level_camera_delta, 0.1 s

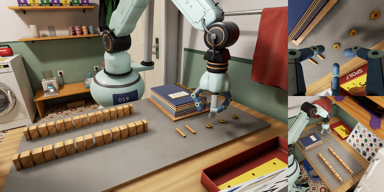R 216 294 506, 0 100 1, 68 1 -73, 46, tips 0 -38 141, 23 14 133, -24 14 133. Base. Camera 363, -2 40 92, 100 4 0

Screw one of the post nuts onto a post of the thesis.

R500513500499500499488t500511492i497498500m504498499 B500500500
